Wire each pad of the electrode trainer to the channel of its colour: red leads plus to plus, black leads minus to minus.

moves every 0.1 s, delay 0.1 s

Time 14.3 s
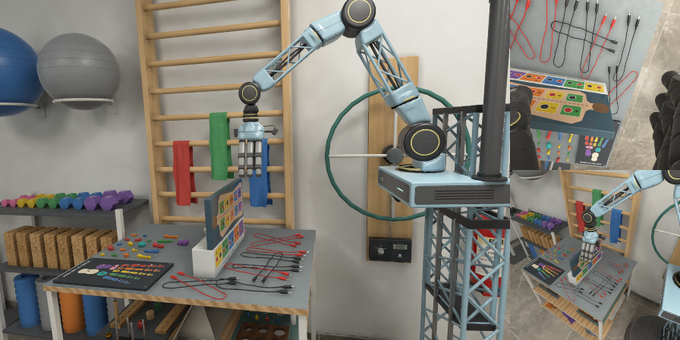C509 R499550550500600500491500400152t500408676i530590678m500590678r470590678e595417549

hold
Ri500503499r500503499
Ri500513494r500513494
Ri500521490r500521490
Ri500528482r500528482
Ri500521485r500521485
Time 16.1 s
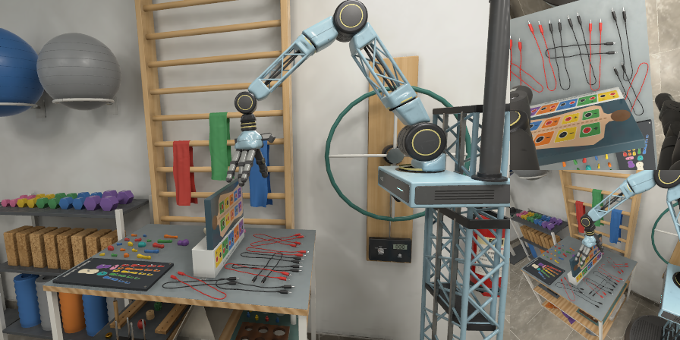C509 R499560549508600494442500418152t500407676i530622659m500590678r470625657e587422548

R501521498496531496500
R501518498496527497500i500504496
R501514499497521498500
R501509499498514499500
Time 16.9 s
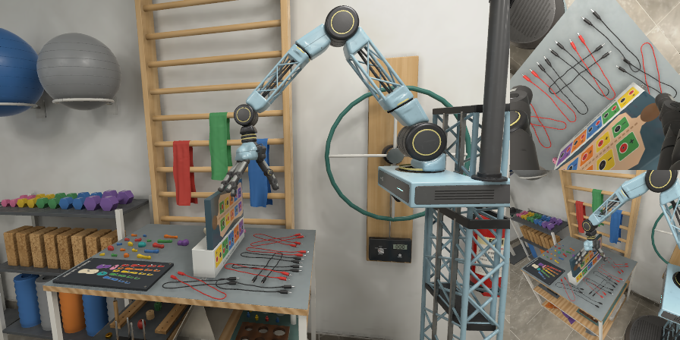C509 R500569547508599485412500452152t500407676i530622660m500590678r470625657e582425549

hold
Rt500502500i500503497m500498500
R501502500t500505500m500495500
R502503499t500509500m500492500
Rt500510500m500490500
R500501500t500511500m500489500
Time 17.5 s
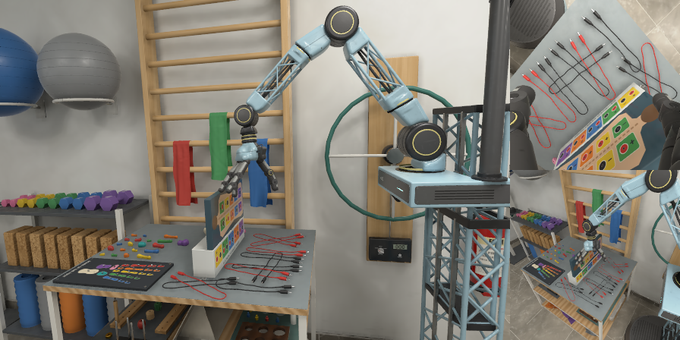C509 R500570547508599485413500451146t500414676i530621660m500583679r470625657e581425549

Rt500509499m500489499
Rt500507499m500490499
Rt500506499m500490499
Rt500506500m500490500
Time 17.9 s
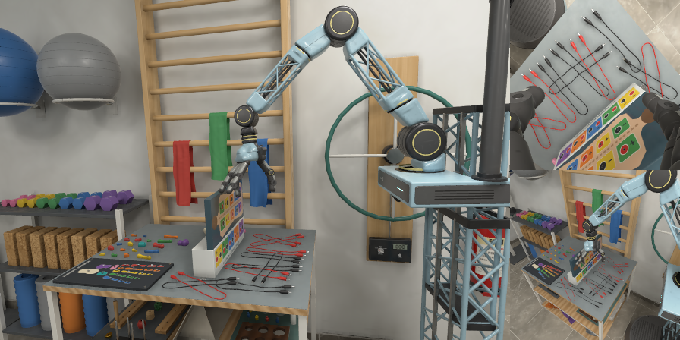C509 R500570547508599485413500451122t500425676i530621660m500570678r470625657e581425549

R505495499t500507500m500489500
R517482496t500508500m500488500
R530469494t500509500m500488500
R537462492t500509500m500488500
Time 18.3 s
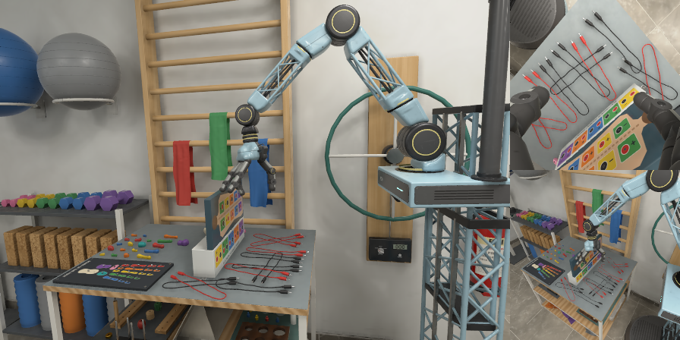C509 R504566547508599485413500451102t500432676i530621660m500557678r470625657e589420548

R534467493t500509500m500488496
R519481496t500509500m500488490
R506493499t500509500m500488486
R500500500t500509500m500489486
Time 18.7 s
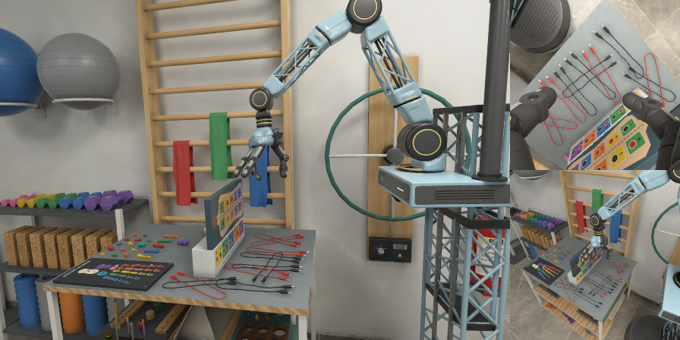C509 R515555544507599485413499451077t500441676i530621660m500541672r470625657e600415546

Rt500509499m500490491
Rt500510495m500490496
Rt500511490m500491499
R499500500t500512486m500490500
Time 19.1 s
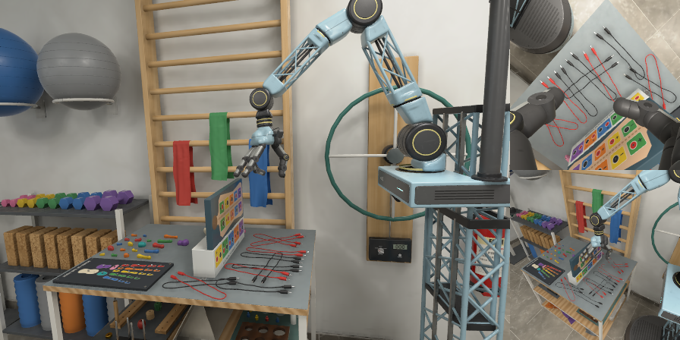C509 R515555544508599485413500451053t500452674i530621660m500529660r470625657e600415546

Rt500511486m500495500
Rt500510490m500495500
R500501501t500508495m500496500
R500502502501499500500t500507499
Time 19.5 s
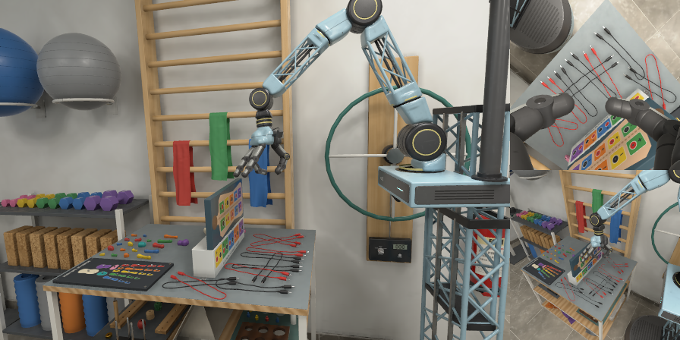C509 R515555544508599485413500451032t500466658i530621660m500521660r470625657e600415546

R500503504501498500500t500506501
R500505505502497501500t500506501
R500506508503496501500t500506500e497501495
R500507509504495501500t500505500e497501494
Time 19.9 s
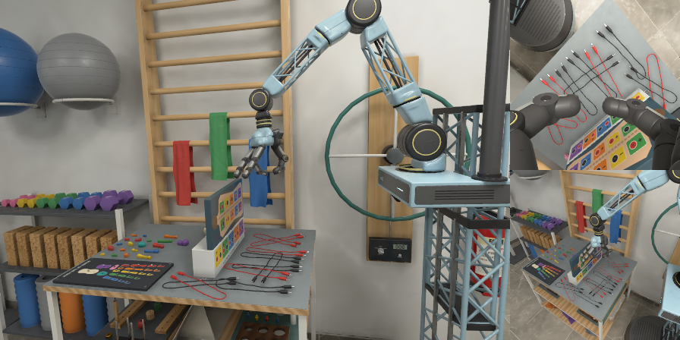C509 R515556546508599487414500449023t500472658i530621660m500519660r470625657e599415546

R499508510504494501500t500505500e496502495
R499510511504493502500t500500499m500499499e496502496
R499510513505491502500t500502498i500502498m500495497r500497502e495502495
R499511514506490502500t500501500i500504497m500499500r500500501e495502494
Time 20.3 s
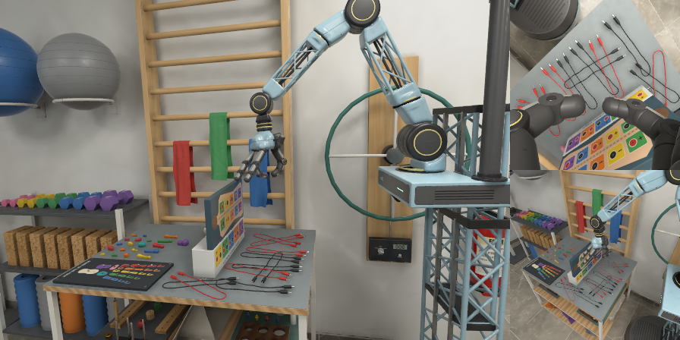C509 R515560550507600493419502441018t500477658i530621660m500518660r470625657e597416543

R499512515507490502500t500501500m500499500e494502493
R499512517507489502500t500504499i500501499m500496499r500497503e494503492
R499511517507487501500t500502500i500502498m500502501r500501499e494503491
R499512518508486501500e493503491
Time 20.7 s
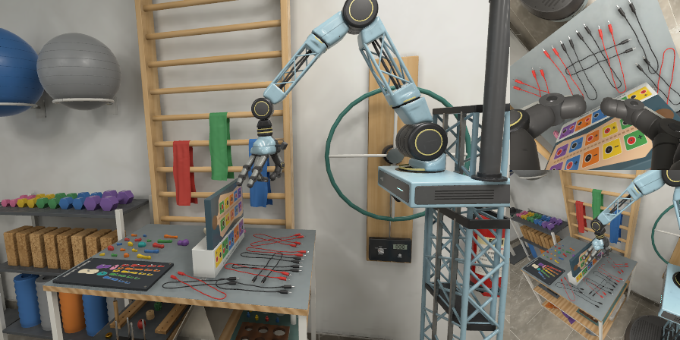C509 R514564556505600502427505431015t500478658i530623658m500516659r470624657e595417542

R498512519509485501500e493503490
R498512520509484501500e493503489
R497511521509483501500e493504488
R497510520510482501500e493504486
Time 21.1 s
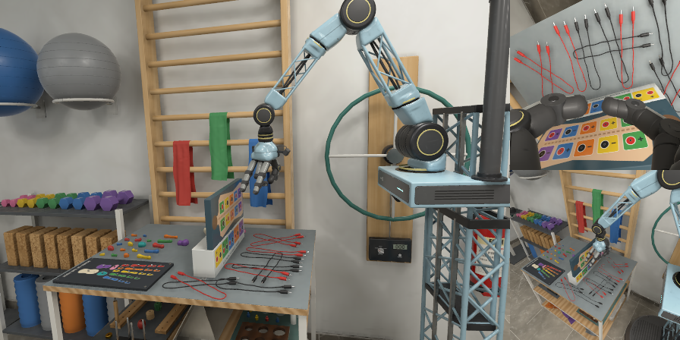C509 R513570565502599515446513417015t500479658i530625657m500518660r470625657e591419537

R496509520510481501500e493504485
R496508519510480500500e493504484
R496507519511478499500e493505484
R495506519511477499500e493505482
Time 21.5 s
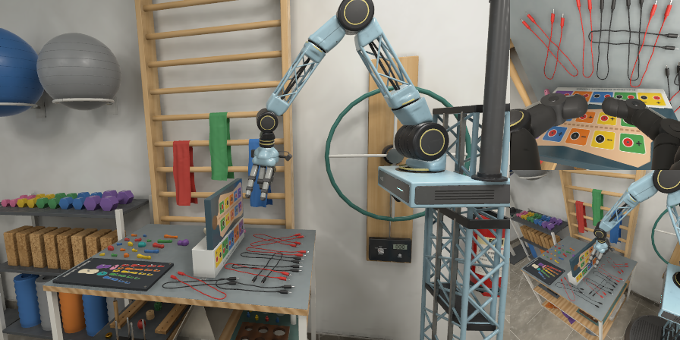C509 R512573573497597526466523409015t500479658i530625657m500518660r470625656e589420533

R494505517511477499500e493505481
R494504516511476498500e494506480
R494503515511475497500e494506479
R493501513511474496500e495506477
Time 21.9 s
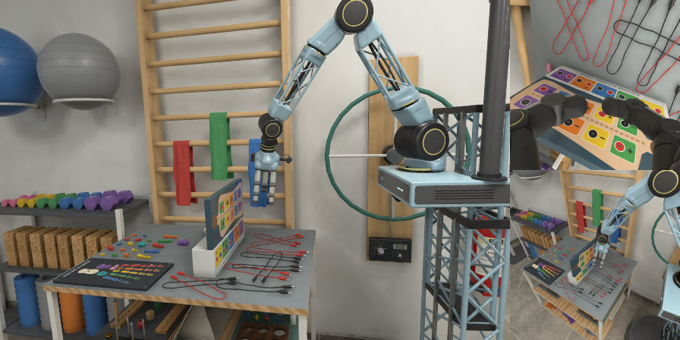C509 R509575581488592538502539408015t500479658i530625657m500518660r470625656e585423525

R493499511512474496500
R493499508512474496500
R493498506512473495500e497507475
R493497505511473494500e497507473
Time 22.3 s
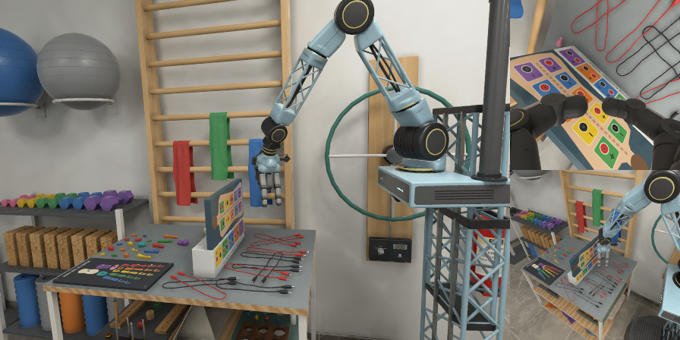C509 R506575585478586545537551422015t500479658i530625657m500518660r470625656e584425517

R494496503511472493500
R494495500511472493500
R495495498512472493500
R496495495512472493500
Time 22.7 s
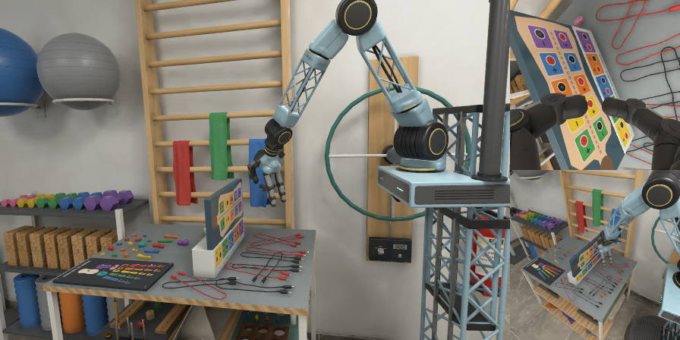C509 R504573586469582547564555447015t500479658i530625657m500518660r470625656e584426510

R497494493511472492500
R498494491511472491500
R497496489510471491500e503511470
R493502482508470492500e499515468
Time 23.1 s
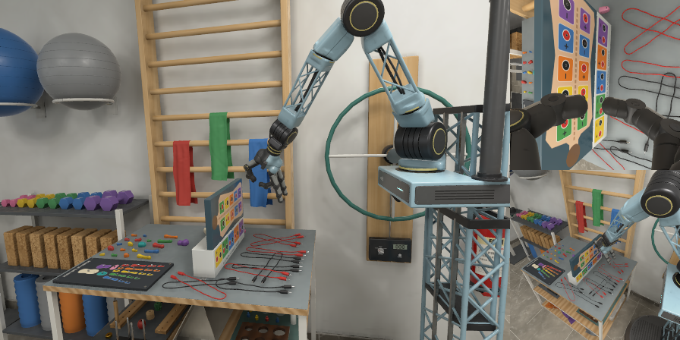C509 R502571584459579545586550491015t500479658i530625657m500518660r470625656e585430496

R492508476504472493500e494519470
R494513474500475494500e490521471
R498516473498477493500e490522473
R503517472497478491500e490522475
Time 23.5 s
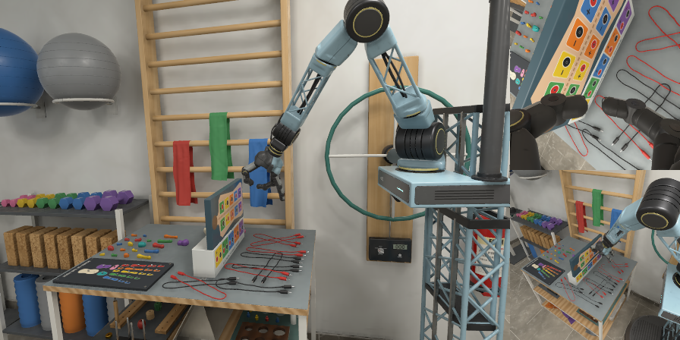C509 R499574574452582531587541526015t500479658i530625657m500518660r470625656e582438485

R508517472497479490500e492522476
R513516473497480489500e493521477
R517515474496481488500e494521478
R521514475496483487500e495521480
